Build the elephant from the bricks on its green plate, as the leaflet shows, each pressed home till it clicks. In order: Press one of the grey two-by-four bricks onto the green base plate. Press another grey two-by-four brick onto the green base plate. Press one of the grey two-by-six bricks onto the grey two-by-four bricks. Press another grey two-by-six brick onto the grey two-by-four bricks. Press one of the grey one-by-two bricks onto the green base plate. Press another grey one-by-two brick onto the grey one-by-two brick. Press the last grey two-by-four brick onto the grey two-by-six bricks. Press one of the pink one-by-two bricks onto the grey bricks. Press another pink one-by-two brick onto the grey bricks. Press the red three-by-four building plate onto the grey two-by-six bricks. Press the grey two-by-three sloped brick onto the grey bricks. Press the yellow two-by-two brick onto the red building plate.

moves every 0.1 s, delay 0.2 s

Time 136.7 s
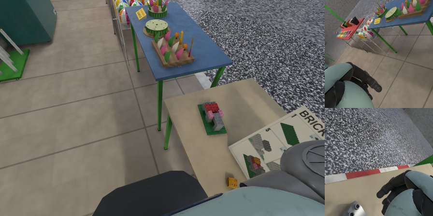C556 R671638290499600500571501430043t515507604i514576605m504548593e626532278 L384550277500600500499500400028t513489604i513433605m505463562e375540190

Rm500509499
hold
Rt500499500
hold
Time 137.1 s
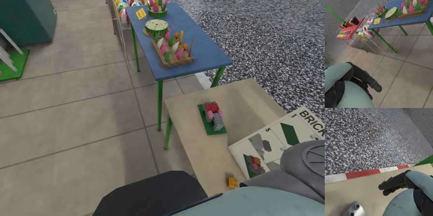C556 R671638290499600500571501430081t513490603i518588605m503589606e626532278 L384550277500600500499500400028t513489604i513433605m505463562e375540190

hold
R500511499500501499500t500508501i500496501m500496500
R499523499t500512501i500490501m500490500
R499524500500501499500t500511501i500488500m500488500
R500518499t500505500i500499499m500495500e500516506
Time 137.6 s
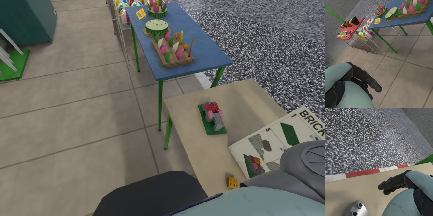C556 R671643290500600500571500429076t513496604i518583606m503586605e625536282 L384550277500600500499500400028t513489604i513433605m505463562e375540190

R500509499t500505500i500499499m500495500
Rt500505500i500496500m500495500
R499498499t500506500i500495500
Rt500505500i500495500m500495500
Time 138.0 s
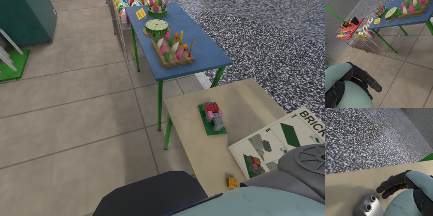C556 R671648290500600500570500429061t513503605i518577605m503577605e625541284 L384550277500600500499500400028t513489604i513433605m505463562e375540190

Rt500505500i500495500m500495500
Rt500504500i500495500m500495500
Rt500504500i500495500m500495500
Rt500504500i500495500m500495500
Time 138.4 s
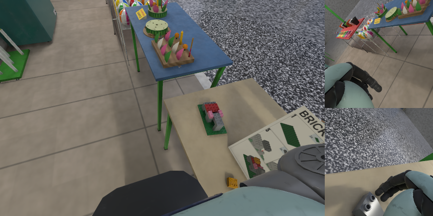C556 R671648290500600500570500429051t513508605i518572605m503572605e625541284 L384550277500600500499500400028t513489604i513433605m505463562e375540190

Rt500504500i500495500m500495500
Rt500504500i500495500m500495500
Rt500504500i500495500m500495500
Rt500504500i500495500m500495500
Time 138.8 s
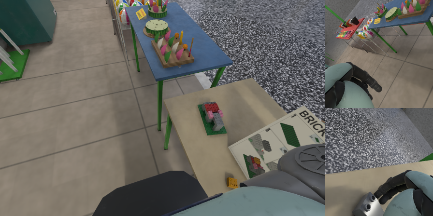C556 R671648290500600500570500429040t513513605i518566605m503566605e625541284 L384550277500600500499500400028t513489604i513433605m505463562e375540190

Rt500504500i500495500m500495500
Rt500504500i500495500m500495500
Rt500504500i500495500m500495500
Rt500501500i500499500m500499500
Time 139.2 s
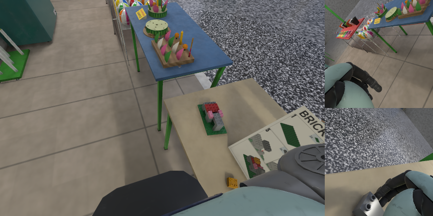C556 R671648290500600500570500429030t513517605i518560605m503560605e625541284 L384550277500600500499500400028t513489604i513433605m505463562e375540190

Rt500511498i500494499m500497499
Rt501521494i500488496m500494497
Rt502528490i499483494m500491496
R499498502t503526491
R497494518500498500500t503527491i499482494m500490497
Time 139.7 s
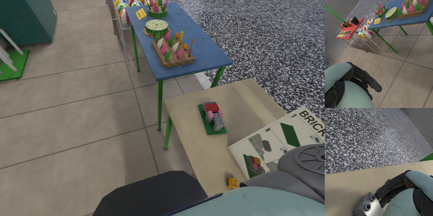C556 R671648290500600500570500429026t513519604i518558605m503558605e625541284 L384550277500600500499500400028t513489604i513433605m505463562e375540190

R494490536500495500500
R491488549500494500500m501490497
R488488557500493500500
R485489560500491500500
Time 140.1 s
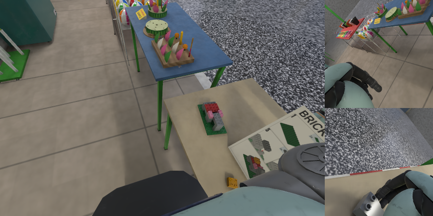C556 R670646301500600500573500432026t513519604i517558605m503558605e624541286 L384550277500600500499500400028t513489604i513433605m505463562e375540190

R482489559500491500500
R478489558500490500500
R474489556501489499500e483504525
R468488552501489499500
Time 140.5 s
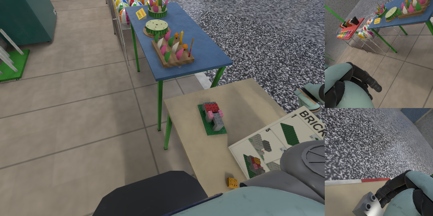C556 R663641327500600499581500442026t513519604i517558605m504558605e621544293 L384550277500600500499500400028t513489604i513433605m505463562e375540190

R463487548500488500500
R456488541500487500500
R449488533501486500500
R444488521501486500500
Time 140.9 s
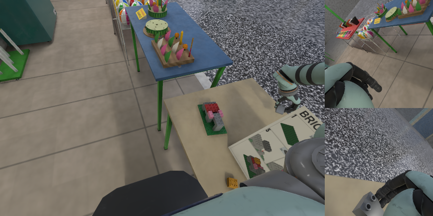C556 R645636352500600499592499460026t513519604i517558605m504558605e612544306 L384550277500600500499500400028t513489604i513433605m505463562e375540190

R440488510500486500500
R439489498500486500500
R439491487500488501500
R441493479499489501500
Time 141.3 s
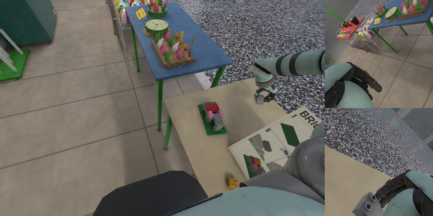C556 R620631358501600500598499481026t513519604i517557605m504558605e609538308 L384550277500600500499500400028t513489604i513433605m505463562e375540190

R443494474499490500500
R444494469499491501500
R446495466499491501500
R449498463499492501500
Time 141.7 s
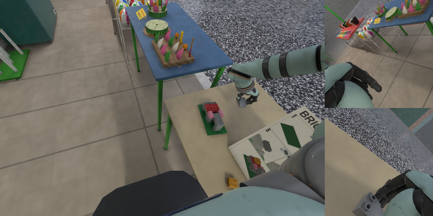C556 R597629350501600500600499495026t513519604i517557605m504558605e607535309 L384550277500600500499500400028t513489604i513433605m505463562e375540190

R452500462499493501500
R461502467499494500500t501527491
R472504475499496500500e481505515
R485503486
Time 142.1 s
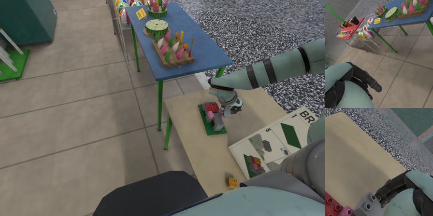C556 R574628335501600501600499508026t513519604i517557605m504558605e602535314 L384550277500600500499500400028t513489604i513433605m505463562e375540190

hold
R501500498499500501500
hold
hold
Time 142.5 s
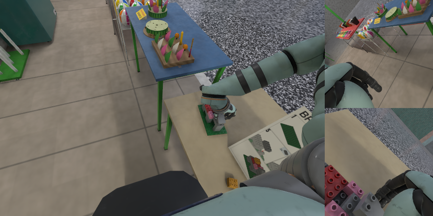C556 R569630330501600500599499511026t512519604i517557605m504558605e597536318 L384550277500600500499500400028t513489604i513433605m505463562e376540190

R501501498500500501500
R502503497
R502504498500499501500
R501504499
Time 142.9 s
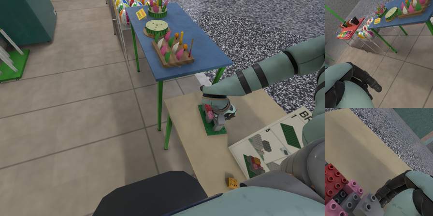C556 R569631330500600500599500511026t512519604i517557605m504558605e598537318 L384550277500600500499500400028t513489604i513433605m505463562e375540190

R502502499
hold
hold
R500499500
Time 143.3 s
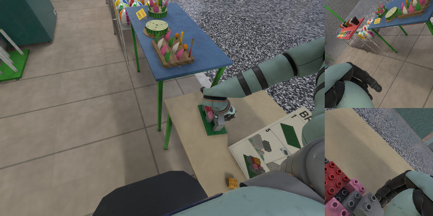C556 R569632330499600500599501512026t512519604i517557605m504558605e598538318 L384550277500600500499500400028t513489604i513433605m505463562e375540190

R499499499
hold
R500500499
R501501499
R501504499
R501507499
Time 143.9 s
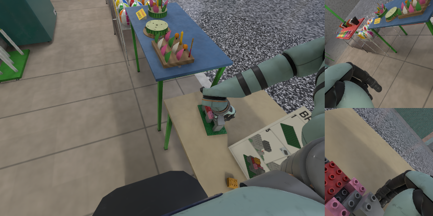C556 R569632330499600500599501512026t512519604i517557605m504558605e598538318 L384550277500600500499500400028t513489604i513433605m505463562e375540190

R501509499
R501510499
hold
hold
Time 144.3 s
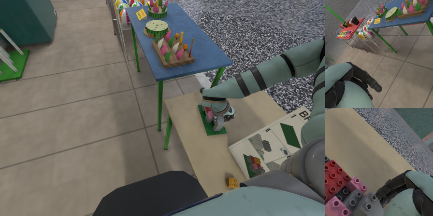C556 R569633330499600500599501511025t512519604i517557605m504558605e598539319 L384550277500600500499500400028t513489604i513433605m505463562e376540190

R502505499
R502503499
hold
hold
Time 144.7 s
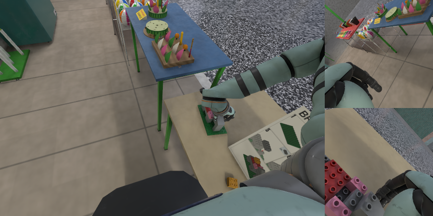C556 R569633330499600500599501512025t512519604i517557605m504558605e598539319 L384550278500600500499500400028t513489604i513433605m505463562e376540190

hold
R501501499t501514497i500491498m500495499
R501499499t499500500i500499500m500499500
Rt500499500i500501500m500501500
Rt500499500i500502500m500502500
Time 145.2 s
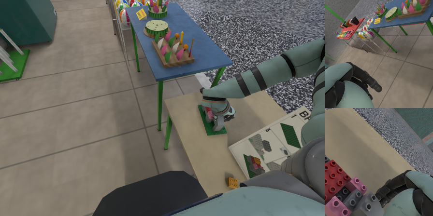C556 R569633330499600500599501512026t512519604i517558605m504558605e598539318 L384550277500600500499500400028t513489604i513433605m505463562e376540190

Rt500499500i500502500m500502500
R501497499t500498500i500503500m500503500
R501485500t500493500i500508500m500508500
R501471500i500507500m500507500
R501462499t500496500
